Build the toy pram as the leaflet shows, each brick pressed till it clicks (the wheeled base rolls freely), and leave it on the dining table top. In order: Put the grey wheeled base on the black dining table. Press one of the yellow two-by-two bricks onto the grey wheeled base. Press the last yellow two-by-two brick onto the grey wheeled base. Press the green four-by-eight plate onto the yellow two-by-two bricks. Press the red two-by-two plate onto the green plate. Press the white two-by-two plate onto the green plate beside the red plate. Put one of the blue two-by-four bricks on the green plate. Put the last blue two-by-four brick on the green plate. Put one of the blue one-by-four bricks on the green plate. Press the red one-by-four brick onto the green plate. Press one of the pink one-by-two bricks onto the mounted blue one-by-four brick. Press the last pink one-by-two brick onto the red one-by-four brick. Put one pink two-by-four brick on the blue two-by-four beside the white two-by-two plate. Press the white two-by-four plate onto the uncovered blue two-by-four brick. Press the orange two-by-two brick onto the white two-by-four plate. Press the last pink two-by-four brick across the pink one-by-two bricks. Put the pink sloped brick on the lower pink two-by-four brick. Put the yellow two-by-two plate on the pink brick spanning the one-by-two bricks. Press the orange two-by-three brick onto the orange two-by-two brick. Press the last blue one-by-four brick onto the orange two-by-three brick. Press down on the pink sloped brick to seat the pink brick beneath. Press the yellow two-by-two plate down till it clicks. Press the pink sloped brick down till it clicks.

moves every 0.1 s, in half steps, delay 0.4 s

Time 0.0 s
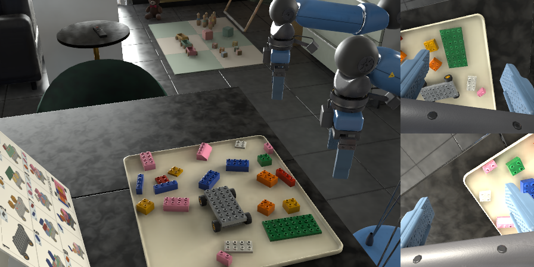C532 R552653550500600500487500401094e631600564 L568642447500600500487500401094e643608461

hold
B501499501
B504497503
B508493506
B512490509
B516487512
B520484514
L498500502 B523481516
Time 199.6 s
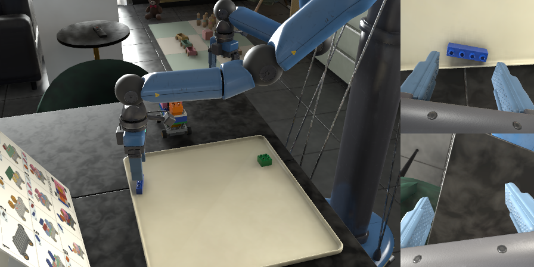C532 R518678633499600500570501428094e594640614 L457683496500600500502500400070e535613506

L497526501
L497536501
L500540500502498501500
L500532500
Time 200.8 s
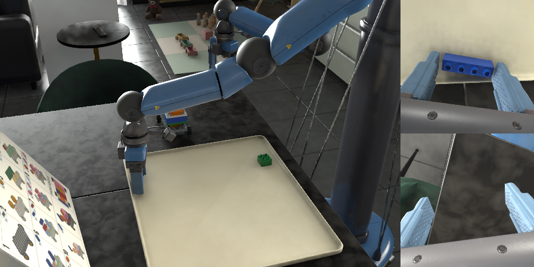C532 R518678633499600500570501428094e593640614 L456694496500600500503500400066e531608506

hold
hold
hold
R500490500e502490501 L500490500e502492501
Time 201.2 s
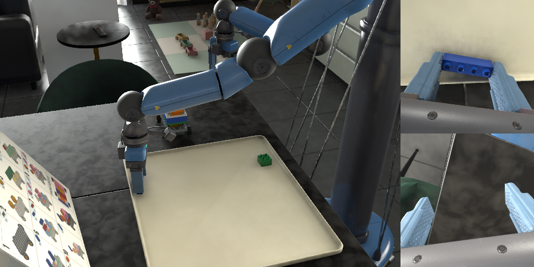C532 R518678633499600500570501428094e594640614 L456694496500600500503500400062e531609506

R500478500e502478501 L500478500e502480501
R500472500e502472501 L500472500e500472500
R502480501e502478501 L502478501e500478500
R502492501
hold
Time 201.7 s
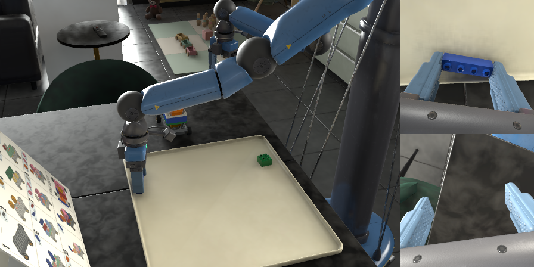C532 R518678633499600500570501428094e594639614 L456693496500600500503500400062e531608506

hold
hold
hold
R490496486499496502500 L502486507500504500500
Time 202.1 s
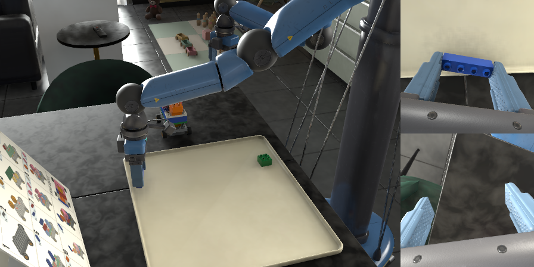C532 R518673633499600500570501428094e594635614 L456689496500600500503500400062e531603506

R476492471497494503460 L505474516500508500500
R464490456494490504460 L514470534500516500500
R454488443494484506460 L523470552500528500500
R442486428489476509500 L529466571500542500500
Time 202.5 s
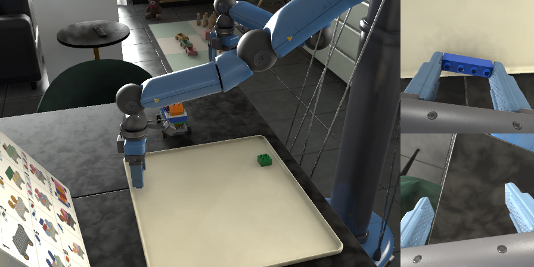C532 R518674633499600500570501428094e594635614 L456689496500600500503500400062e531604506

R433482415484470510460 L532460582500556500500
R428480407482466511460 L532456587500566500500
R423480401477462511460 L534456587501572498500
R423478401475462511465 L534458587501574498500
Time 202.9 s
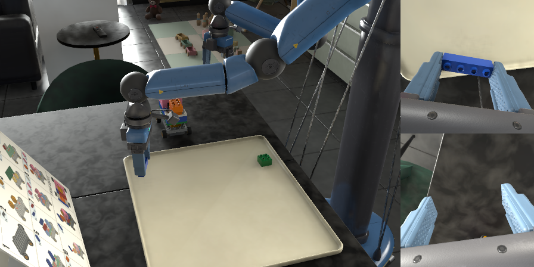C532 R510672624495600497575502434078e589636617 L459683504500600500490500401062e538612510

R425478402478464510500 L536456590501574498500
R433480410481468506500 L537456592500570500500
R442482422484474503500 L535456592500566500500
R451484438489482503500 L533458585501554498500
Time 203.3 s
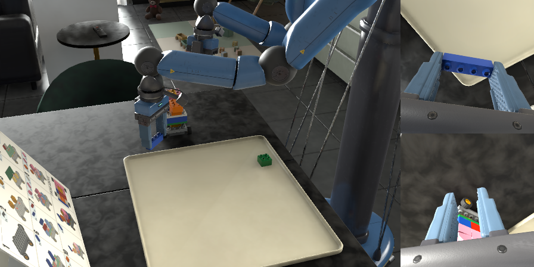C532 R495668604491598482589500455020e575637619 L466674522499600500445500416062e546619518

R459488451492490504500 L528464575501540498500
R473492466495496503500 L523482558500522500500
R484494480 L518498542
R490496491 L510510522
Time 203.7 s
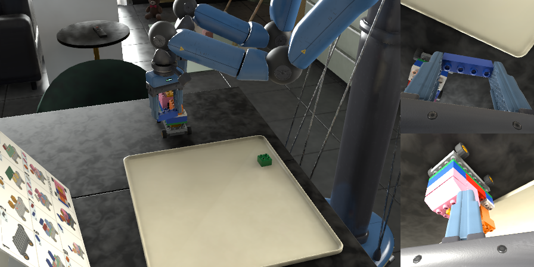C532 R480664585493594467598500478000e559636616 L474664542499600500410499456062e551621525

R497498497500500500500 L502516507
L501512503
L500504500
R502500501
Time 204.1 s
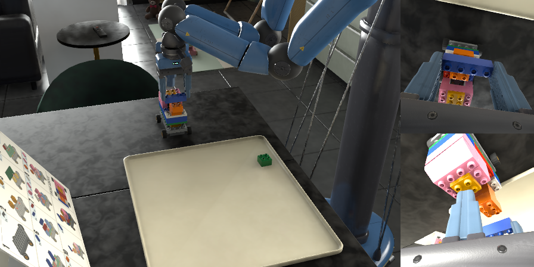C532 R474662576493593463598500483000e551634614 L479660555500600500403500474062e553622531

hold
hold
hold
R500508500 L502502501
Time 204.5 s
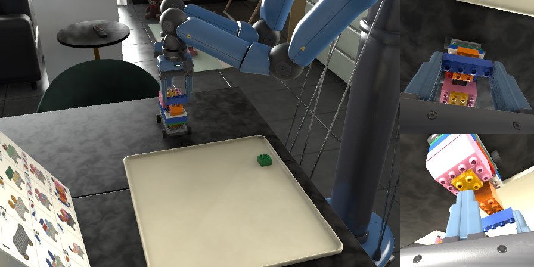C532 R473661576493593463598500483000e551634614 L480662556500600500403500474062e553622531

R499518502 L502504501
R499516502 L502506501
R499508502 L500508500
R502506501 L500506500
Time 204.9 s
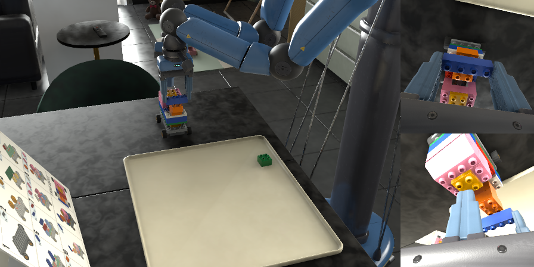C532 R473662576493593463598500483000e551634614 L480662556500600500404500474062e553622531

R502506501
L500502500
hold
hold
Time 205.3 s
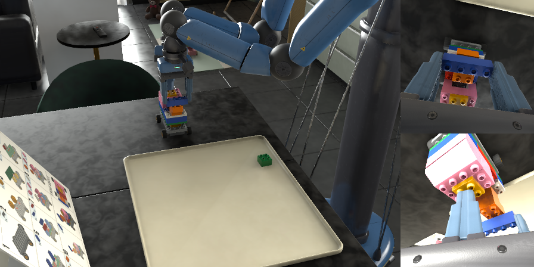C532 R473665576493593463598500483000e552634614 L480664556500600500404500474062e554622531

R500506500 L500504500
L500508500
L503510499
L503510499
hold
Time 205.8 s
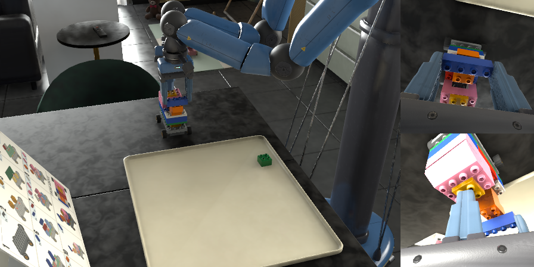C532 R473665576493593463598501482000e552634614 L480664556500600500403500474062e554622531

hold
L502504501
L500502500
hold
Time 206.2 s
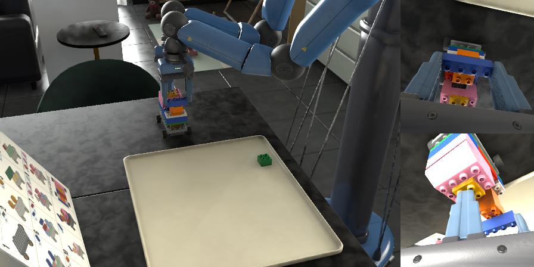C532 R473665576493593463598501483000e552634614 L480664556499600500404499474062e554622531

R503506499
hold
hold
R502506501
hold
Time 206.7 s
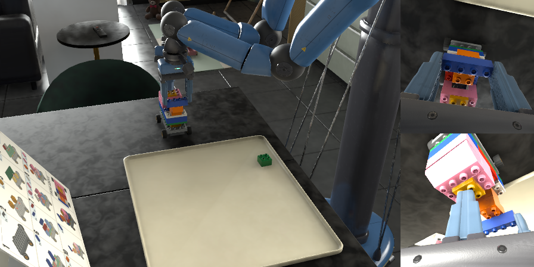C532 R473665576493593463598501483000e552634614 L480664556500600500403500474062e554622531

hold
L502504501
R503506499 L503508499
L503510499
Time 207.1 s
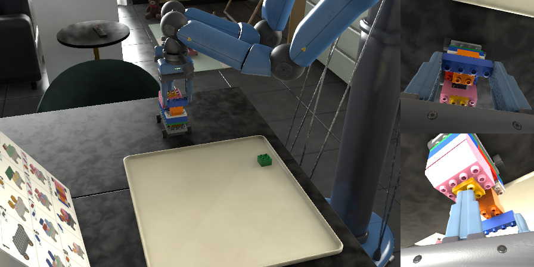C532 R473665576493593463598501482000e552634614 L480664556500600500403500474062e554622531

hold
hold
L500504500
L500500500
